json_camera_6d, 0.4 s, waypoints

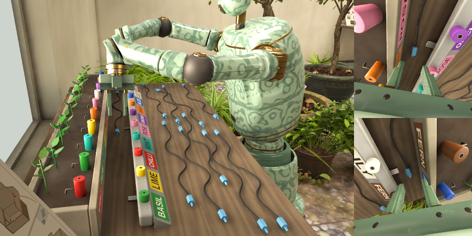R -270 -181 1404, -26 75 61, -96 -13 -25, 36. L -194 -19 1013, 1 100 4, 98 -1 19, 36. Base. Camera 437, 1 -93 -37
{"right": {"position": [-0.270, -0.181, 1.404], "rotation": [0.107, 0.651, -0.752, -0.960, -0.129, -0.248], "gripper": 0.036}, "left": {"position": [-0.194, -0.019, 1.013], "rotation": [-0.195, -0.035, 0.980, 0.981, -0.014, 0.195], "gripper": 0.036}, "base": [0.000, 0.000, 0.000]}

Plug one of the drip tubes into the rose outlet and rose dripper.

{"right": {"position": [-0.270, -0.175, 1.410], "rotation": [0.102, 0.656, -0.748, -0.962, -0.127, -0.242], "gripper": 0.020}, "left": {"position": [-0.194, -0.013, 1.016], "rotation": [-0.195, -0.034, 0.980, 0.981, -0.014, 0.195], "gripper": 0.020}, "base": [0.000, -0.001, 0.001]}
